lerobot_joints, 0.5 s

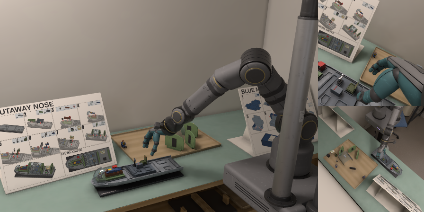R joints -87 35 -42 114 38 1 30, 408 362 101, 2 37 -93, 100 -4 1, 56, tips 13 6 104, 17 74 105, 4 76 105. Torso joints 577. Base. Camera -670 864 710, 84 -42 -34, -44 -90 2
{"j1.pos": -87.0, "j2.pos": 35.5, "j3.pos": -42.3, "j4.pos": 114.3, "j5.pos": 38.4, "j6.pos": 0.7, "j7.pos": 29.9, "grip.pos": 69, "thumb_x.pos": 12.5, "thumb_y.pos": 6.3, "thumb_z.pos": 104.3, "index_x.pos": 17.4, "index_y.pos": 73.7, "index_z.pos": 105.4, "middle_x.pos": 3.7, "middle_y.pos": 76.1, "middle_z.pos": 105.1, "t1.pos": 576.7, "forward.pos": 0.0, "left.pos": 0.0, "turn_left.pos": 0.0}

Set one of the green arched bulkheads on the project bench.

{"j1.pos": -90.8, "j2.pos": 48.1, "j3.pos": -63.6, "j4.pos": 110.3, "j5.pos": 39.7, "j6.pos": 17.9, "j7.pos": 40.4, "grip.pos": 23, "thumb_x.pos": 12.4, "thumb_y.pos": 23.8, "thumb_z.pos": 104.5, "index_x.pos": 17.4, "index_y.pos": 56.8, "index_z.pos": 105.5, "middle_x.pos": 3.8, "middle_y.pos": 53.9, "middle_z.pos": 105.2, "t1.pos": 576.7, "forward.pos": 0.0, "left.pos": 0.1, "turn_left.pos": 0.0}
